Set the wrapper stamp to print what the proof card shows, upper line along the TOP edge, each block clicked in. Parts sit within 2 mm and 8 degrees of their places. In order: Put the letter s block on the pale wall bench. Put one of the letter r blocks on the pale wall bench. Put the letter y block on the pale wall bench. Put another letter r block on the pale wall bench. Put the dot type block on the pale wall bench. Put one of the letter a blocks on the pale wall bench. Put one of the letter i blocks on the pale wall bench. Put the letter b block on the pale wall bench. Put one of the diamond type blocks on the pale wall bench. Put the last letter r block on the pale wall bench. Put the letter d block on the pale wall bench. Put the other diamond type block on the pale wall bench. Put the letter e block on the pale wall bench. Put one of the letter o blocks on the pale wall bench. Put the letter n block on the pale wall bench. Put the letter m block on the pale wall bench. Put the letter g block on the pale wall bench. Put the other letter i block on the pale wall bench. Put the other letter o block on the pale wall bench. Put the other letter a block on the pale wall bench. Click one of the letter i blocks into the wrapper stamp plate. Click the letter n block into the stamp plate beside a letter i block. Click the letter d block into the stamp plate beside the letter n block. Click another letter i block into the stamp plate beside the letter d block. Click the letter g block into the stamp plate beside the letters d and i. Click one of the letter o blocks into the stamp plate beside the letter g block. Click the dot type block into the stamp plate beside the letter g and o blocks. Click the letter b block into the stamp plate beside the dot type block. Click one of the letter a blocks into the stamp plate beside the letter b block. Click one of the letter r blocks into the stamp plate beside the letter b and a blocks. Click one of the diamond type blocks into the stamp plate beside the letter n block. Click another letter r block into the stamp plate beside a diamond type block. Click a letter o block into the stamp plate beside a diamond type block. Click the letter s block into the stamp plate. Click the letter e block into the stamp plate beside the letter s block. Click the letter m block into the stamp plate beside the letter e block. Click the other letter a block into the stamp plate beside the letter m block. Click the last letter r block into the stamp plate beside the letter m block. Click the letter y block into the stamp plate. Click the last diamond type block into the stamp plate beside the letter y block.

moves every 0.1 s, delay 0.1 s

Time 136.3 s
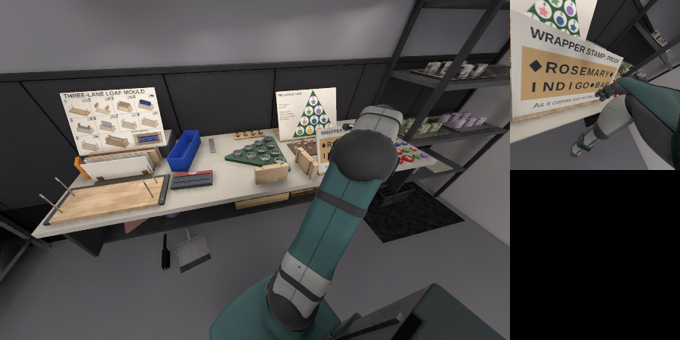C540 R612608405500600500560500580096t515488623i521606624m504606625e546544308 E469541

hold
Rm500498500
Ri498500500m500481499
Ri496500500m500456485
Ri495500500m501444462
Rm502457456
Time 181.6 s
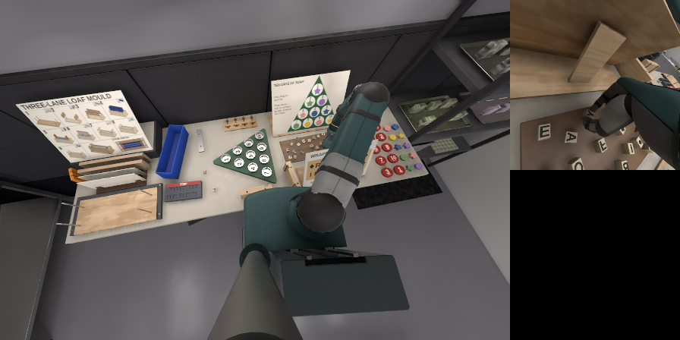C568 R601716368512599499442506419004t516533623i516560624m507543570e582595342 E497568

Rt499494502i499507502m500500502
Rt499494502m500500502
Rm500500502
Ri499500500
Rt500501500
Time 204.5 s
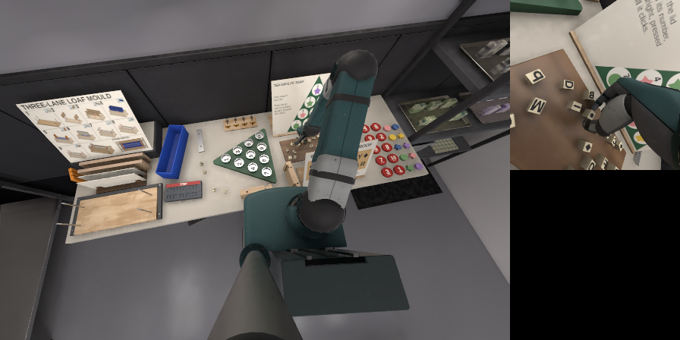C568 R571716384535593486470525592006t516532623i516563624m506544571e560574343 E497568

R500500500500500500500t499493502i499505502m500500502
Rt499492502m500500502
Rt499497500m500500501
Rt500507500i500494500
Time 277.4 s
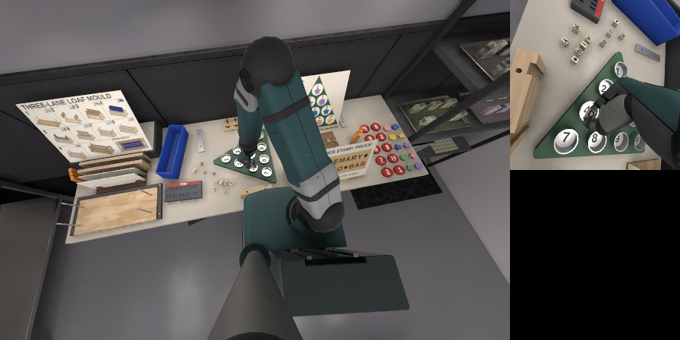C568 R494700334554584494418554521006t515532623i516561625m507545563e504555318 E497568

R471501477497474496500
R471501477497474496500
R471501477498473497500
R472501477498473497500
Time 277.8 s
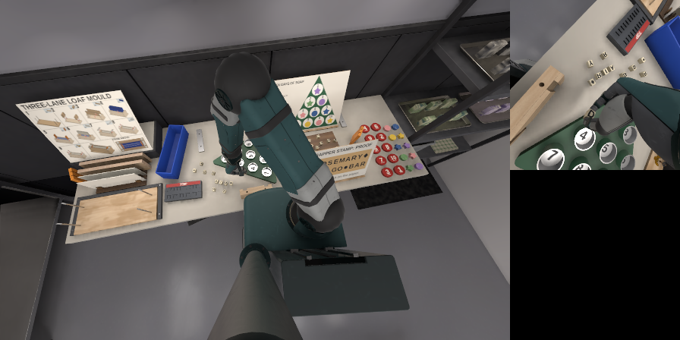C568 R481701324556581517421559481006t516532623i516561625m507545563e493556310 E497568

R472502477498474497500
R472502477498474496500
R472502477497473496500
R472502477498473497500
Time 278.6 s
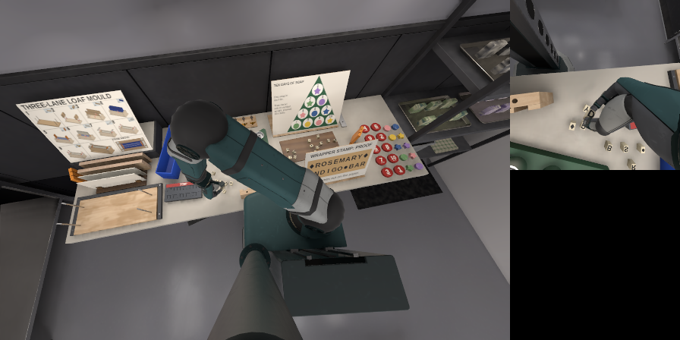C568 R454704304537578550468562428006t516532623i516561625m507545563e476564290 E497568

R474509480497477497500
R478512483498481497500
R483516487498485498500
R489519492499490499500
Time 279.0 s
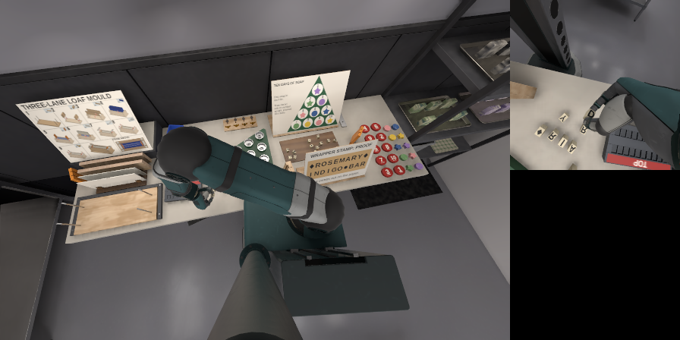C568 R445710296526579556491560420006t516532623i516561625m507545563e470571284 E497568

R495519497
R499517500500499500500
R500514501
R500511500
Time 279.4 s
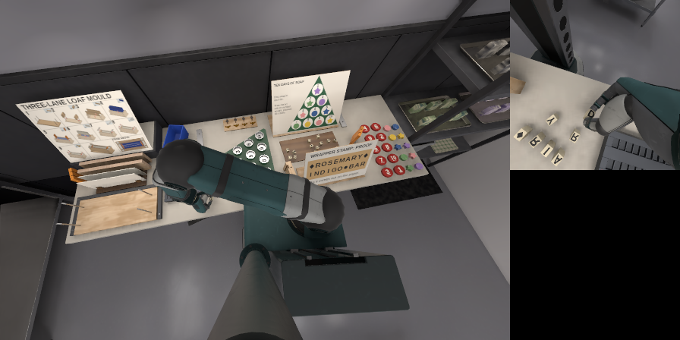C568 R444717296525579556493560420006t516532623i516561625m507545563e466578283 E497568

R501508500
R500504500
hold
hold
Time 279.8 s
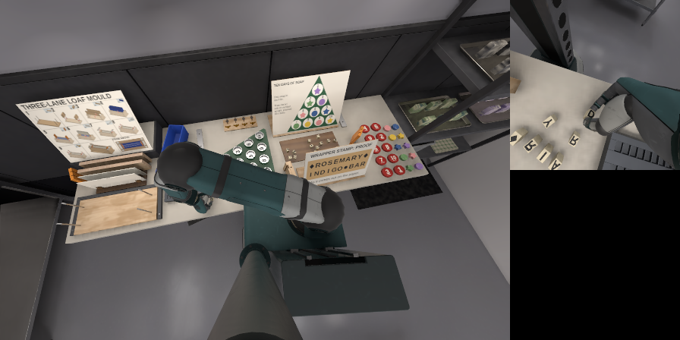C568 R444718296525579556493560420006t516532624i516561625m507545563e465580283 E497568

hold
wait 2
Rt501504499i501495499
Rt500499500i500499500
Rt500498500i500502500
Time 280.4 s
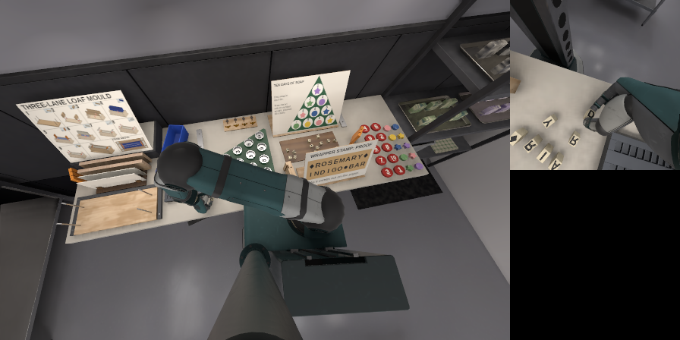C568 R444718296525579556493560420006t516532624i516561625m507545563e465580283 E497568

Rt500496500i500504500
Rt500493500i500509500m500500502
Rt500492500i499511500m500499505
Rt500495500i499512500m500500506
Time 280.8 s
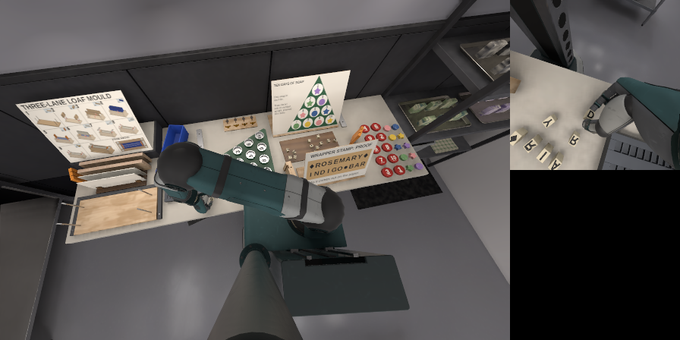C568 R444718296525579556493560420013t516526624i516564624m507545564e466580283 E497568

R501501500i498512501m500500506
R501496500i498512501m500500506
R500486500t500500501i498513502m500499504
R505476503500501500500i499511502m500499503
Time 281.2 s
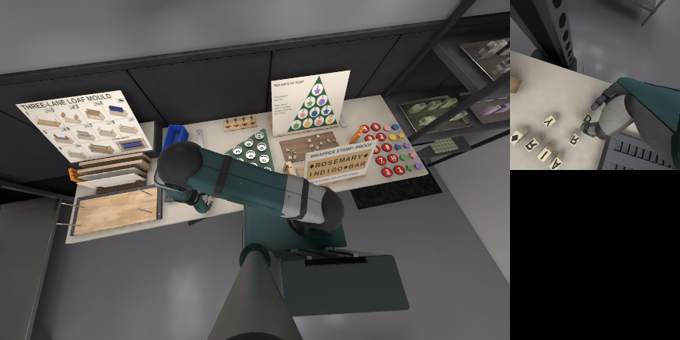C568 R444715296525579556493560420022t515522624i515575625m507544572e467577283 E497568

R514470509500503499500i500499501
R525472516499505498500i501494500
R535480523499506497500i501493500
R541488527498507496500
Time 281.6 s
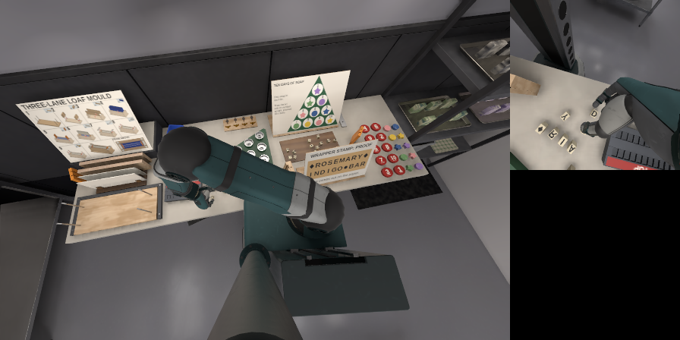C568 R455704303530579554489559420021t515522625i515574626m507543574e474566289 E497568

R543492528498509496500i500498500
R543495527498509497500
R543496526497509497500
R543497526497510497500
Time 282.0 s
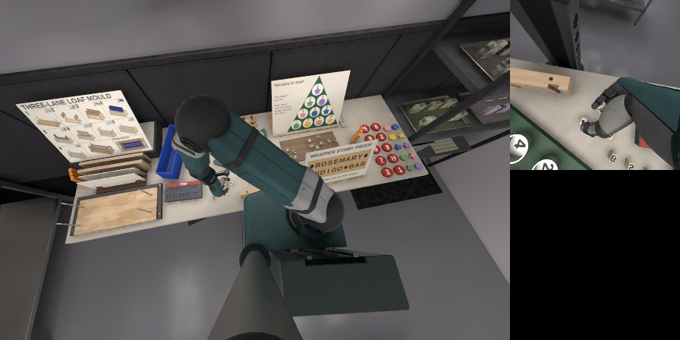C568 R474702316540579546481557420020t515522625i515572626m507543574e482562302 E497568

R542497527497510497500
R542498527496511498500
R543498526496511498500
R543498526496511499500
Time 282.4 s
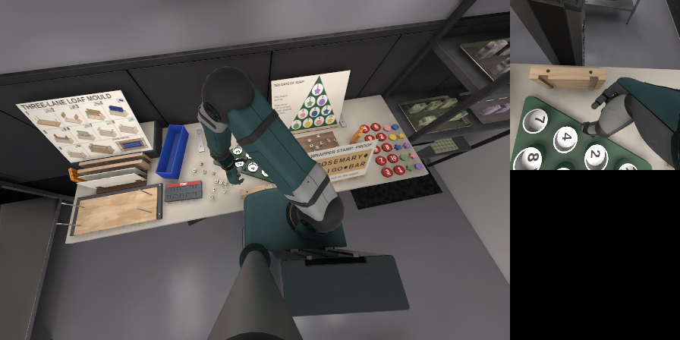C568 R494700328549580535470553421020t515522625i515572626m507543574e494560316 E497568

R542499526496511499500
R542499526496512500500
R542499527496512500500
R542499527495511501500
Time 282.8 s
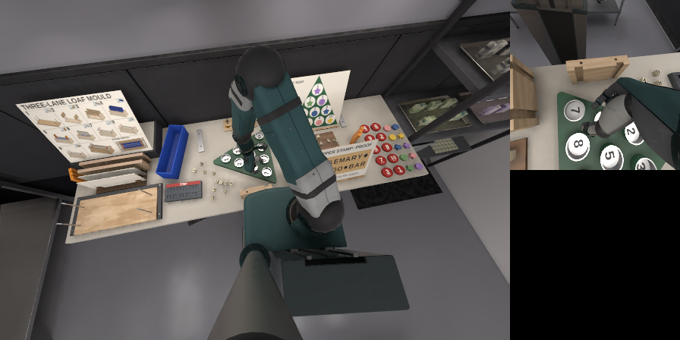C568 R514700340554582520456548424020t515523625i515572626m507543574e510561328 E497568

R542499526495510501500
R542499526496510502500
R542499526496509502500
R543500526496508502500
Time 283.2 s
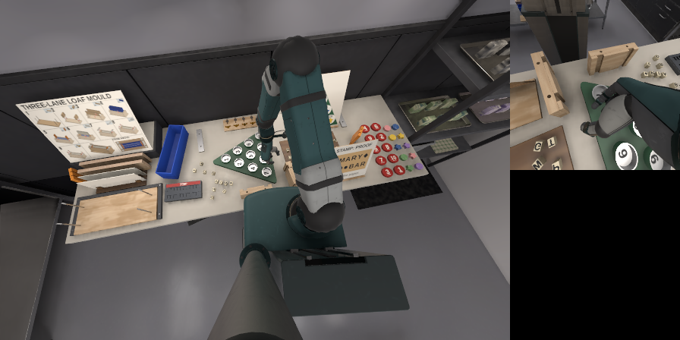C568 R532699350554584508445542428020t515523625i515572626m507543574e528564337 E497568

R543500526497508503500
R543500527497507503500
R543501526497506503500
R544502525497505504500
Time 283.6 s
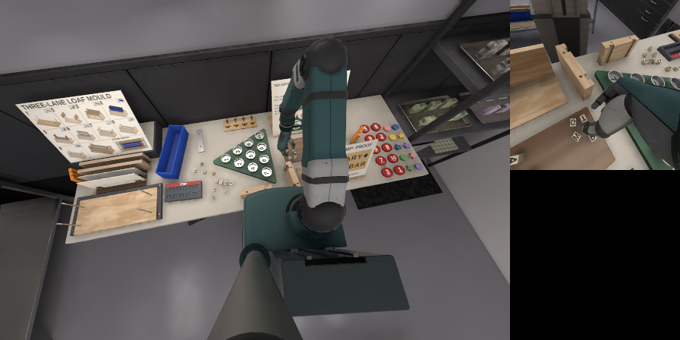C568 R554700363549587496434533433020t515522625i515572626m507543574e545569342 E497568

R544504525498505504500
R542505523499504504500
R536507519499503503500
R528509515499502503500
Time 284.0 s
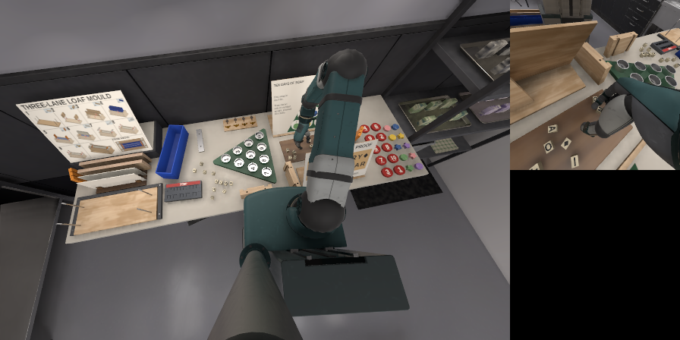C568 R571701371543590491428528436020t515522625i515572626m507543574e559578345 E497568

R521510512499501502500
R514510508500501501500
R508510505
R504509503
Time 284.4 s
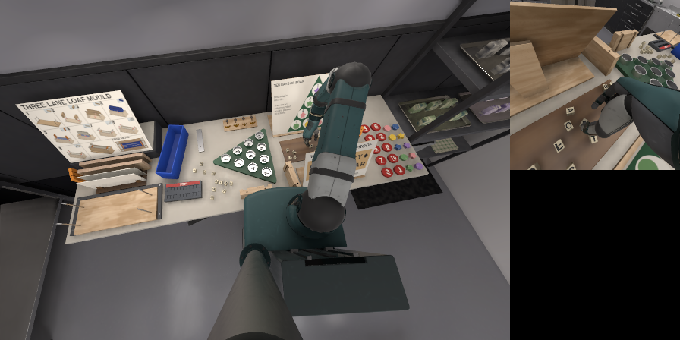C568 R581706376540591488426524437020t515523625i515572626m507543574e564586346 E497568

R502508502500500500500
R501505501
hold
hold
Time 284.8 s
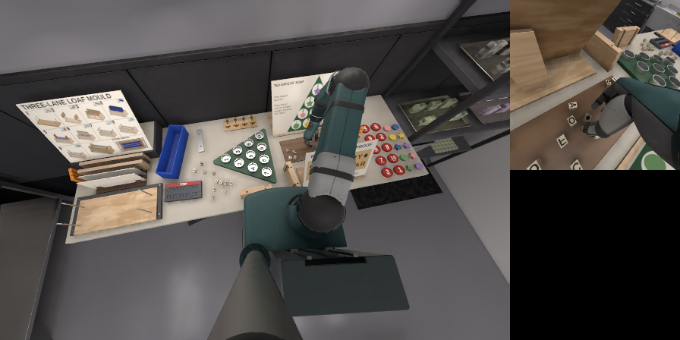C568 R582709376540591488426524437020t515523625i515572626m507543574e565588347 E497568

R499500500
hold
hold
hold
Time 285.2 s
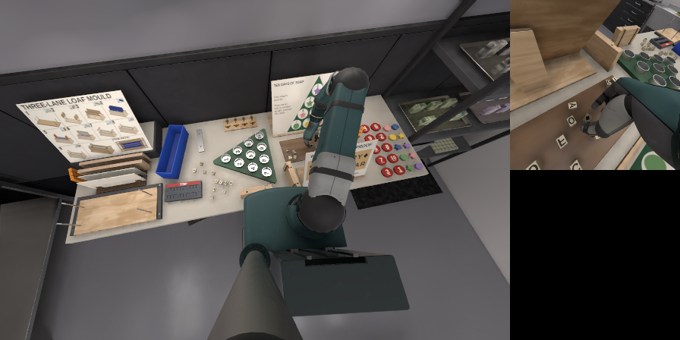C568 R581709376540591488426524437020t515523625i515572626m507543574e565588347 E497568

R500507500t500503499i500495499
R500514501499501500500t500507498i501491498m500501499
R500515501t500502499i500497499m500501501
R500512500t500504499i500496499m500500499
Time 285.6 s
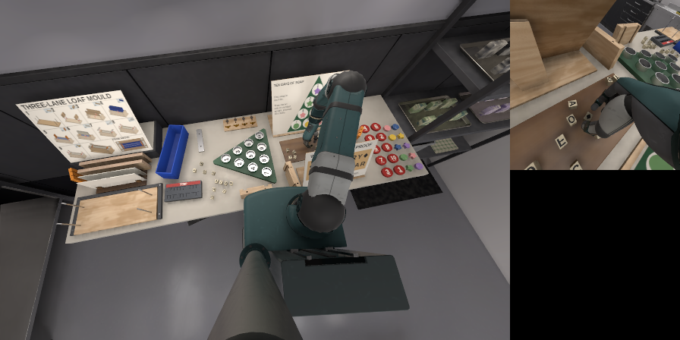C568 R581713376540591487426524438012t515527623i516566624m507544573e565593348 E497568

R500509500t500506499i500494499m500500497
R500506500t500508499i501492499
R500503500t500498501i500503501m499500502
Rt499495502m499500502
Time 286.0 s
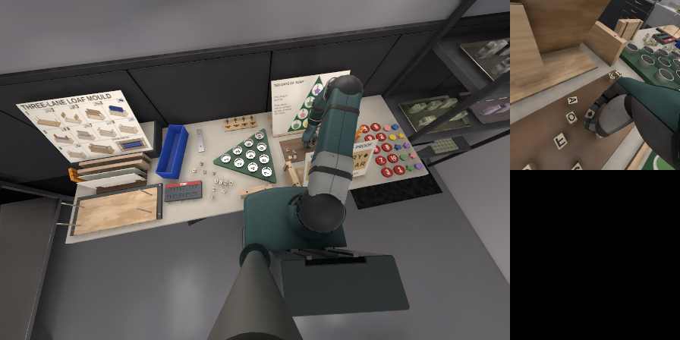C568 R581716377540591487426524438007t516530623i516562624m507543571e565595349 E497568

Rt499494501i499507501m500500502
Rt500497501i499503501m500500501
Rt500499500i499501500
R500500500t500501500i500499500m500500501
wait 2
Rt500505500i500495500
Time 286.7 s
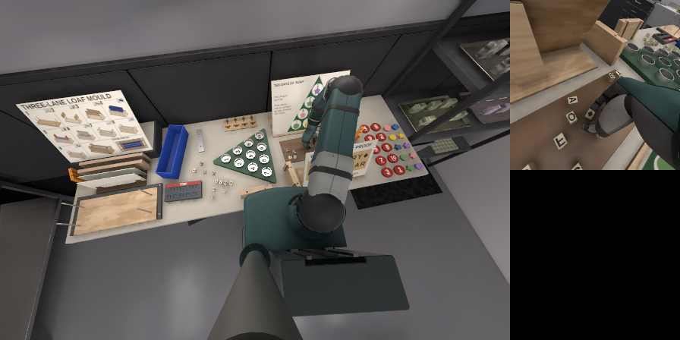C568 R581716376540591487426524438014t515526624i515568625m506543574e565595349 E497568

Rt500505500
Rt500505500i500495500
Rt500504500i500495500
Rt500505500i500497500
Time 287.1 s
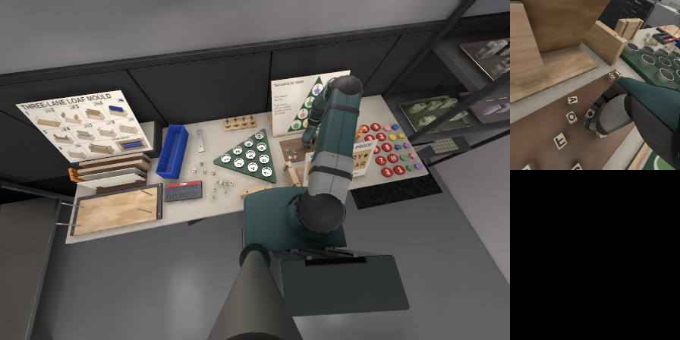C568 R581716376540591487426524438007t515531625i515563626m506543574e565595349 E497568

Rt500503499i500496499
Rt501507498i501493498m500500498
Rt501510496i502489496m500500497
R500499500m500500497
R500490500t501511497i502489496m500500497
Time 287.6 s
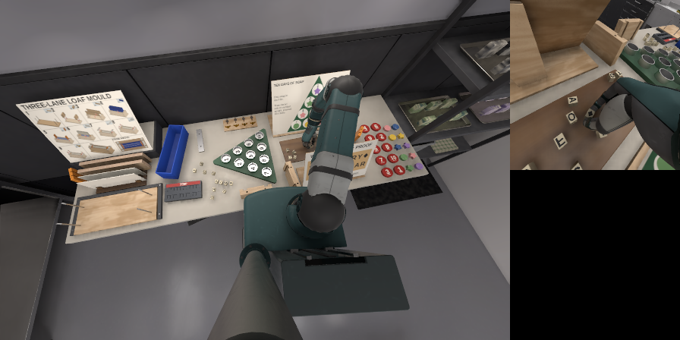C568 R581716376540591487426524438005t515532624i516561625m506544572e565595349 E497568

R498479499m500500497
R489472495501500499500m500500497
R478471491502499497500m500500497
R465478485502499496500
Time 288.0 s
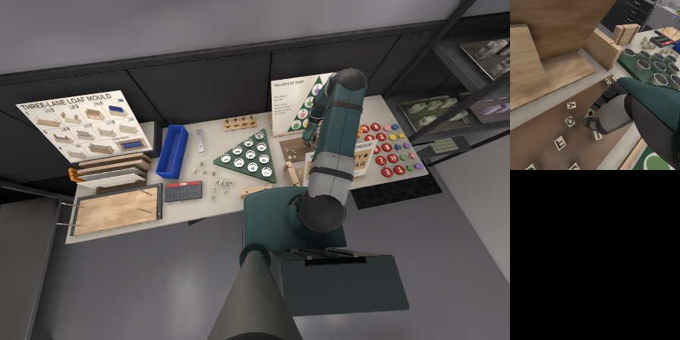C568 R578707375541590489426526438005t515533624i516561625m507544569e561583346 E497568

R456487480502498495500t501510497m500500497
R452494478503497495500
R453497477504497495500m500500497
R455498476504497495500
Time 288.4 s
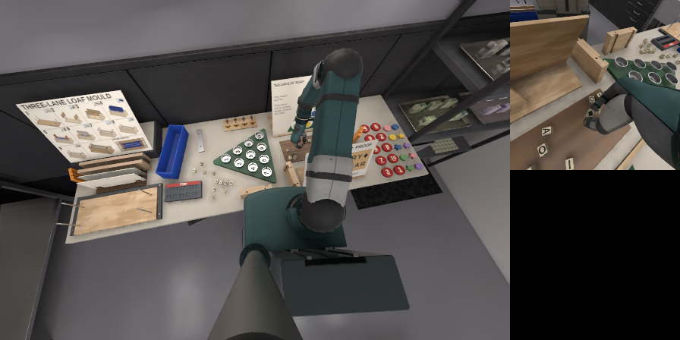C568 R559702367549587495431535436005t515533624i516561625m507544565e546571343 E497568

R456499475504496496500
R456500475504495496500m500501498
R456501475505495497500
R457501474505495497500
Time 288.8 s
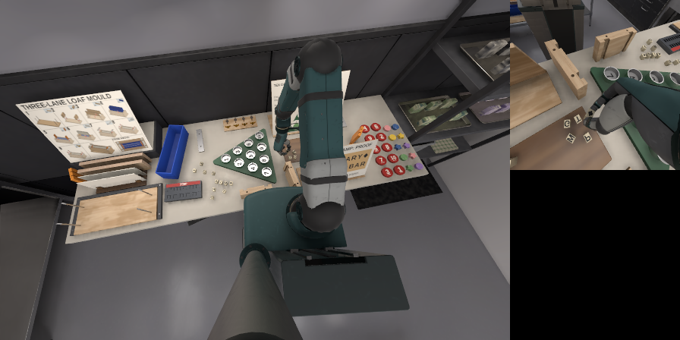C568 R538701356555584504438544435005t515533624i516561625m507544563e529565338 E497568

R458500474505494498500
R458500474505493498500
R459501473505494499500
R459501473505494499500
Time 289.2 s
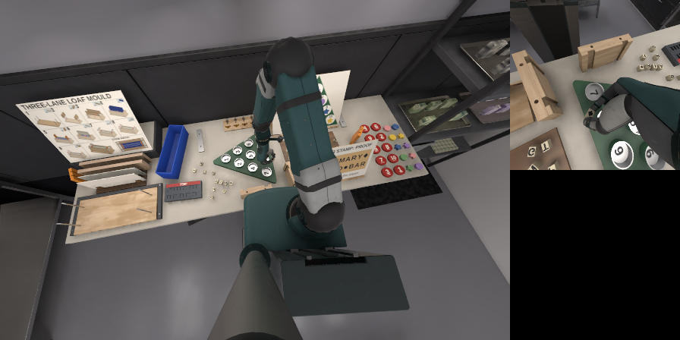C568 R517701344557581516446551433005t515533624i516561625m507545562e511561330 E497568

R460501473505493499500
R460501473505493500500
R460501472504494500500
R460502472504494500500
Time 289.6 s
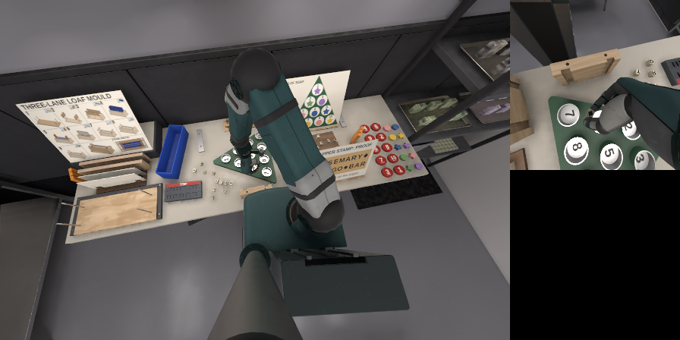C568 R498701331556578528453557433005t515533624i516561625m507545562e496560317 E497568

R460503472504494500500
R460504472503495500500
R460505471503496500500
R462509471503497500500
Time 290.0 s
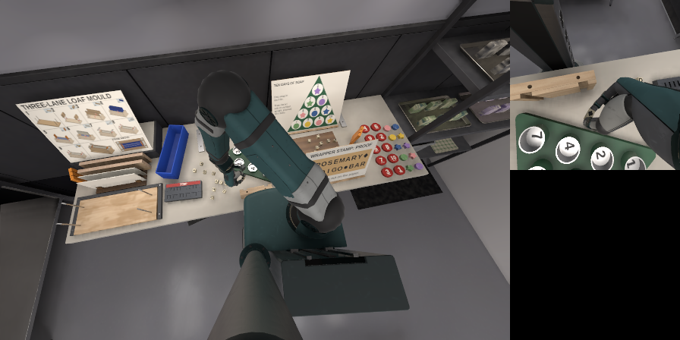C568 R480703317554576537459561432005t515533624i516561625m507545562e483562303 E497568

R465513473502497499500
R473518480501498499500
R482521488501499500500
R492521496
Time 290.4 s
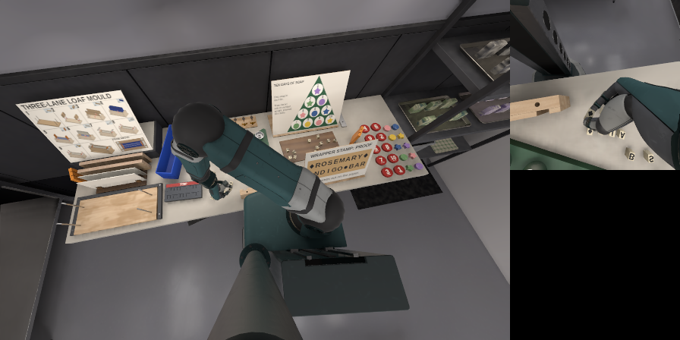C568 R466710304553574541463564433005t515533624i516561625m507545562e474570295 E497568

R498518501
R501514502
R501511501500500500500
R500509501
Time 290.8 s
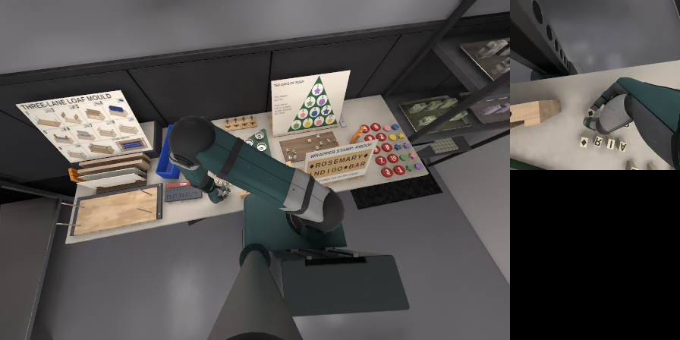C568 R465717304553574541463564433005t515533624i516561625m507545562e471576295 E497568

R500506501
hold
R501501500
hold
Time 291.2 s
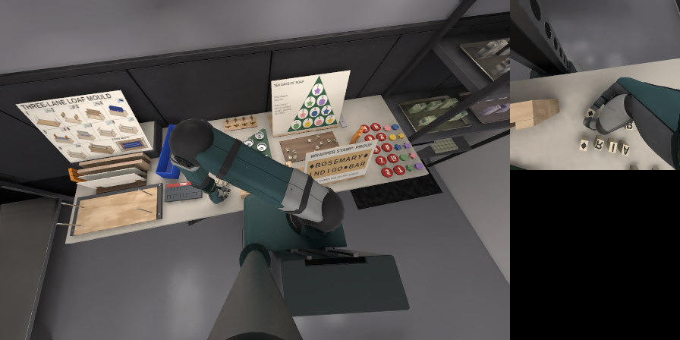C568 R465718305553574541463564433005t515533624i516561625m507545562e470577296 E497568

hold
hold
Rt501505499i501495499
Rt500501500i500500501
Rt500498500i500502500
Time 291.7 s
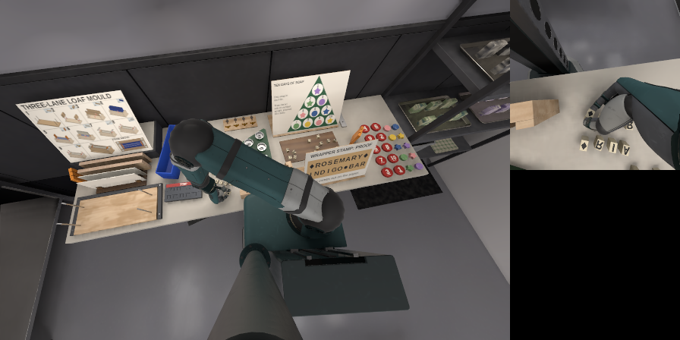C568 R465718305553574541463564433006t515532624i516561625m507545562e470577296 E497568

Rt500496500i500505500
Rt500492500i500510500m500500502
Rt500491500i499512500m500499507
Rt500494500i499513501m500500507
